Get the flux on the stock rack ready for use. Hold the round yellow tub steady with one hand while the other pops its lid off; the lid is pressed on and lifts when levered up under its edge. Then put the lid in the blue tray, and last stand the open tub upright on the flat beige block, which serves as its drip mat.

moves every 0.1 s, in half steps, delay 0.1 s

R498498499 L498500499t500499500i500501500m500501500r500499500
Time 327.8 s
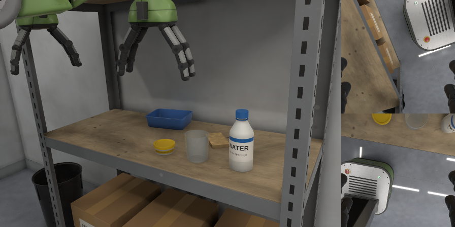C516 R491519396497600508592506462126t518426647i518574647m482574647r482426647e437485348 L420516428504600499417503445126t518574647i518426647m482426647r482574647e350477400

R499502502504492499500t500501501i500498501m500498501r500502501 L501504498504506499500t500498501i500503501m500503501r500497501
R503506503509480497500t500510503i500484504m500484504r500516504e498506499 L505510497513514500500t500490504i500516505m500516505r500484505e499518502
R504510506515466492500t500503500i500498500m500498500r500502500 L509516499520522502500t500498500i500502500m500502500r500498500
R504510508521456488500t500502498i500499498m500499498r500501498 L511522497527530502500t500498498i500501498m500501498r500499498
R505506510522452484500t500500498i500502497m500502497r500498497 L518522497531536502500t500497498
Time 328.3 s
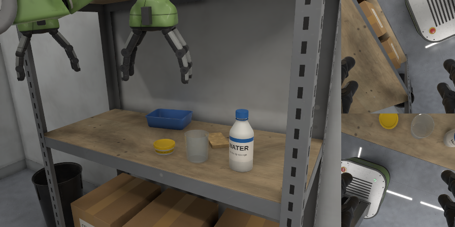C516 R492521398499598518599504485120t518431647i518567648m482567648r482433648e434489346 L422520428503599513409508460120t518569648i518433648m482433648r482567648e349481401

R503504509521450480500t500503500i500498499m500498499r500502499 L520522498534538500500t500497499i500502499m500502499r500498499
R501502511518452476500t500505500i500496500m500496500r500504500 L520520498535542501500t500496500i500504500m500504500r500496500
R496502511512456476500t500506500i500495500m500495500r500505500 L521518499537544502500t500496500i500505500m500505500r500495500
R494500513508462475500t500509500 L524518497537542503500t500492500i500504500m500504500r500496500
R493500515505466477500t500503500i500495500m500495500r500505500 L524516497537542503500t500497500i500505500m500504500r500496500
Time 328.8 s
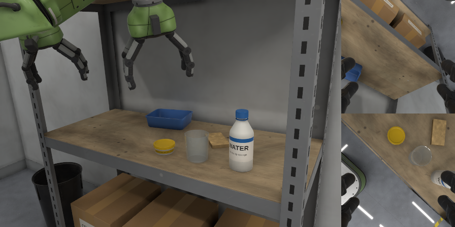C516 R493522402508594533594482527106t518439647i518562647m482562647r482438647e429494342 L428525429512590542401513502107t518561647i518438647m482438647r482562647e346486402

R493502515501472477500t500505500i500496500m500496500r500504500 L524512497538542506500t500494500i500504500m500504500r500496500
R491504516496478480500t500506500i500495500m500495500r500505500 L524510497539542508500t500494500i500505500m500505500r500495500
R488504517493484481500t500508500i500491500m500491500r500509500 L523510499539542510500t500492500i500509500m500509500r500491500
R500500500500500500500t500507500i500495500m500495500r500505500 L500500500500500500500t500497501i500507501m500507501r500493501
Rt500506500i500495500m500495500r500505500 Lt500487501i500526500m500526500r500474500
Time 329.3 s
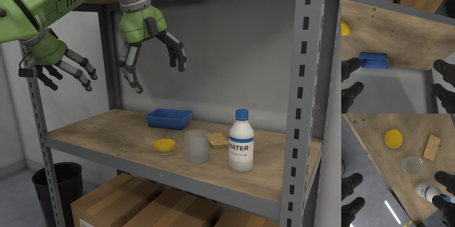C516 R491522405516593534585470543087t518449647i518553647m482553647r482447647e426495340 L433527429522578559405503531088t518552647i518447647m482447647r482553647e344488403

Rt500505500i500495500m500495500r500505500 Lt500474498i500542494m500542494r500458494
Rt500500499 Lt500469494i500545488m500545488r500455488
R498498499t500499500i500495500m500495500r500505500 Lt500473491i500532487m500533487r500467487
Rt500500499i500497500m500497500r500503500 Lt500515502i500474505m500474505r500526505
Rt500500501i500496500m500496500r500504500 Lt500514505i500473509m500473509r500527509
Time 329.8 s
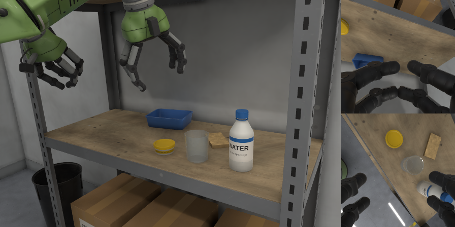C516 R492522405515593534586471541079t518452646i518547647m482547647r482453647e427495340 L433527429520579557404505528015t518521643i518490640m482489641r482511641e345488403

Rt500509500i500485499m500485499r500515499 Lt500517504i500471507m500473506r500527506
Rt500501500i500500499m500500499r500500499 Lt500511500i500483500m500483500r500517500
Ri500504500m500504500r500496500 Lt500511500i500487500m500487500r500513500
Rt500497500
Li500496500
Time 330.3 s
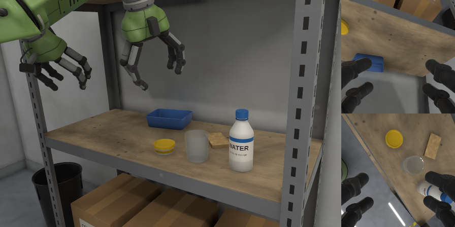C516 R492522405515593534586471541075t518454647i518545646m482545646r482455646e427495340 L433527429520579557404505528073t518545647i518456647m482456647r482544647e345488403

R500502500501500498500 L498500499502502501500t500500499i500501500m500501500r500499500
R508514507499496491500 L498500499510510503500t500494499i500509499m500509499r500491499
R517528518499492483500 L499502497520520509500t500498500i500502500m500502500r500498500
R521538532500488475500 L499506497529530514500
R516540543500484468500 L501506498536536518500
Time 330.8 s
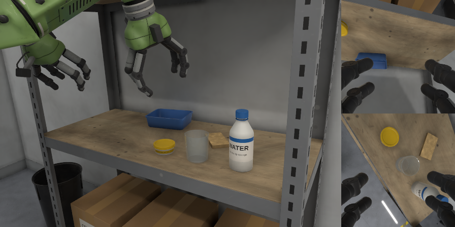C516 R495528409524591534580462546075t518454647i518546647m482546647r482454647e426497339 L433527429524572565409494541068t518543647i518458647m482458647r482542647e343488404

R504534552498478466500 L503502499540538519500
R494526557496472467500 L503502499540538519500
R481516559492466466500 L503502499539536521500
R468506561486462464500 L504502499539534521500
R456494559482460465500 L504502499539530523500
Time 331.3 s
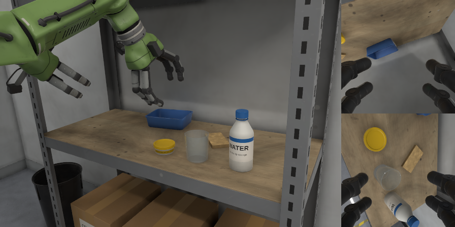C516 R493534424541583537549445568075t518454647i518546647m482546647r482454647e429500336 L434527429537551577432458560069t518543647i518457647m482457647r482543647e339489407

R447484552478462465500 L502504501537526522500
R451476541480470470500 L502504501528520517500
R462476528484478478500 L502502501521514513500
R477486514491488489500 L500502500512506508500
R492496504497496497500 L500500500
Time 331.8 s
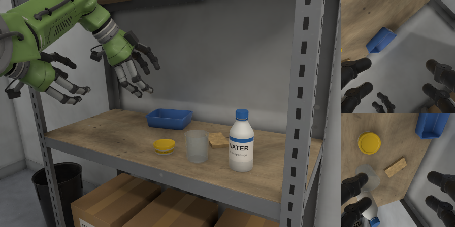C516 R482529434552578535517450585075t518454647i518546647m482546647r482454647e433499339 L435528429543538582450435557069t518543647i518457647m482457647r482543647e339489408

R500498500
hold
hold
R498506499e499504497 L498506499e500500500
R498520499e499516497 L498520499e500512500
R500532500e499528497 L501532498e500526500
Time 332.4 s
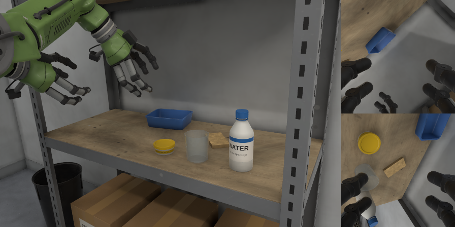C516 R482530434551578535516450585075t518454647i518546647m482546647r482454647e433501339 L435529429543538582450435557069t518543647i518457647m482457647r482543647e339490408

R501542498e499534496 L501542498e503534499
R501540498e499534497 L500540500e500534500
R500534500e501534498 L500534500e498534499
R498530499e500534500 L498530499e497532501
R498530499e500534500 L498530499e497532501
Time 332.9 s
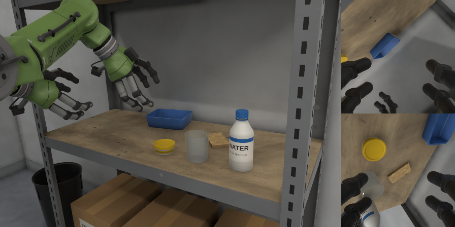C516 R482541434551578535516450585075t518454647i518546647m482546647r482454647e433510339 L435540429543538582450435557069t518543647i518457647m482457647r482543647e340500408

R500530500e500532500 L498532499e500532500
R500532500e501532498 L500532500e500532500
R501532498e499532497 L501532498e500532500
R499530497e501532498 L501530498e500532500
R498528499e500532500 L498530499e497532501
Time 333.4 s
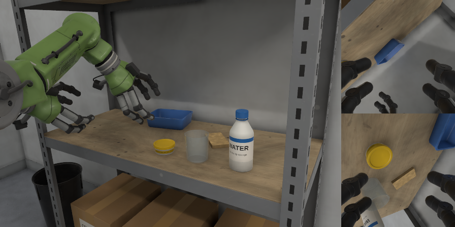C516 R482550434551578535516450585075t518454647i518546647m482546647r482454647e433519339 L435549429543538582450435557069t518543647i518457647m482457647r482543647e340508408

R500532500e500532500 L498532499e497532501
R500532500e500532500 L500532500e500532500
R500532500e500532500 L500532500e500532500
R498530499e500532500 L500530500e498532499
R498530499e501532498 L498530499e497532501
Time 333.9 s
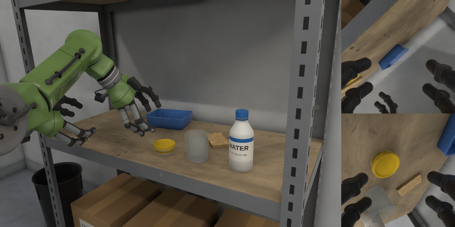C516 R482559434551578535516450585075t518454647i518546647m482546647r482454647e433528339 L435558429543538582450435557069t518543647i518457647m482457647r482543647e340517408

R500530500e500532500 L498530499e500530500
R501524498e500530500 L501524498e497528501
Re499524502 L501512498e497522501
hold
hold
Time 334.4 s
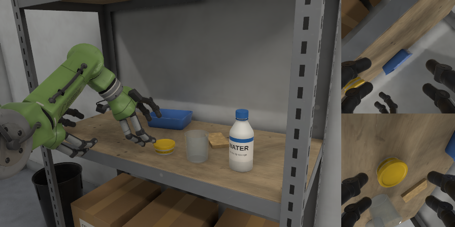C516 R482564434551578536516450585075t518454647i518546647m482546647r482454647e433534339 L435564429543538582450435557069t518543647i518457647m482457647r482543647e339524408

hold
L500500500
hold
R501500503492490498500 L504500499506506506500
R503500503484480497500 L510502501515512518500
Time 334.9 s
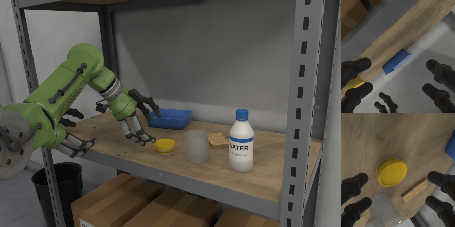C516 R482564434551579535514452587075t518454647i518546647m482546647r482454647e433534340 L436563429544538582452433557069t518543647i518457647m482457647r482543647e339524408

R505498504476470496500 L516504503523516526500
R507498504468460494500 L520504502529520533500
R506498506466454495500 L521504500533524536500
R505500504467454498500 L521504500534524538500
R504500506467452498500 L518504502536522539500
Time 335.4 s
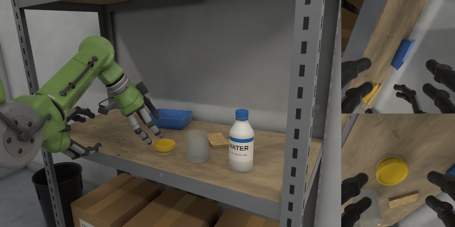C516 R484564435542586530478478595075t518454647i518546647m482546647r482454647e435532347 L441564430549529582487409540069t518543647i518457647m482457647r482543647e342524406

R504500506469450498500 L518502502536520537500
R504502506471450499500 L519502500538518538500
R504502506473448500500 L520502498538518538500
R504500508474446502500 L517502499538518539500
R504500508476446503500 L515502499538518539500
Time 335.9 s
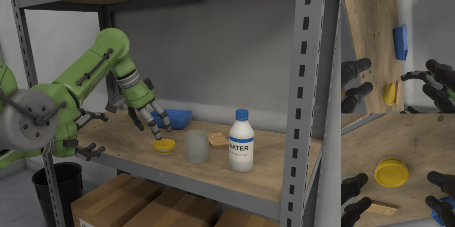C516 R485565437529593523434502575075t518454647i518546647m482546647r482454647e438529355 L447565430554519582527404504069t518543647i518457647m482457647r482543647e346525405

R504500508480446504500 L516502497540516538500
R504500508482446505500 L516500497540514538500
R506498506482446505500 L518500495540514538500
R506496506484446505500 L519502493540514538500
R509496505486448506500 L521504494540514538500
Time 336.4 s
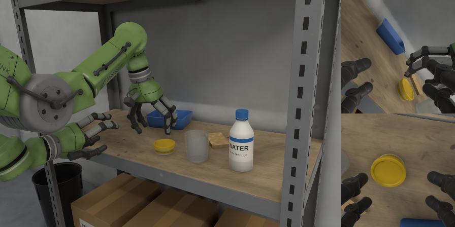C516 R486565439514598517406508532075t518454647i518546647m482546647r482454647e443524363 L452565429561509579557426465069t518543647i518457647m482457647r482543647e349525403

R510496503488448505500 L523506495540514538500
R513496500488450505500 L525510493542514539500
R515498499486454506500 L530512491542514539500
R518498497486458506500 L532518491540514540500
R519500493486462504500 L536522493538514539500
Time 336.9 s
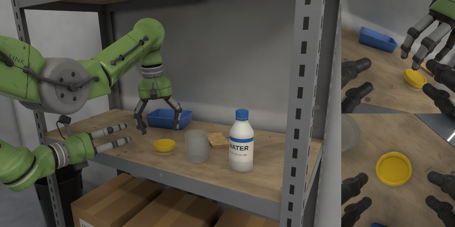C516 R490565439503600508401504487075t518454647i518546647m482546647r482454647e449518370 L460568427568503573571471435069t518543647i518457647m482457647r482543647e355526401

R520500492489470503500 L534522492533514534500
R518502491489480501500 L530522491525512527500
R510502495492490499500 L519514493513508517500
R503500497
R498498499500500500500 L498500499
